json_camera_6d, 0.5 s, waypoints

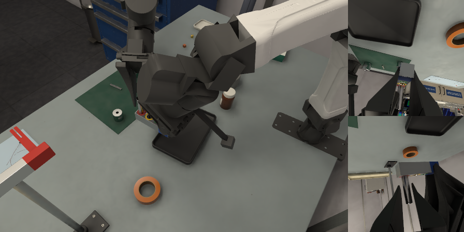R -77 -32 536, -6 100 -4, 100 5 -4, 22. L -15 28 533, -48 23 85, -56 66 -49, 24. Camera 559, 2 -61 -80
{"right": {"position": [-0.077, -0.032, 0.536], "rotation": [0.038, 0.046, 0.998, 0.998, 0.054, -0.040], "gripper": 0.022}, "left": {"position": [-0.015, 0.028, 0.533], "rotation": [0.674, 0.714, 0.188, -0.563, 0.662, -0.494], "gripper": 0.024}}

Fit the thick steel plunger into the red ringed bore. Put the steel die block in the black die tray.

{"right": {"position": [-0.078, -0.029, 0.551], "rotation": [0.038, 0.003, 0.999, 0.998, 0.058, -0.038], "gripper": 0.012}, "left": {"position": [-0.016, 0.029, 0.529], "rotation": [0.672, 0.717, 0.189, -0.557, 0.656, -0.509], "gripper": 0.014}}
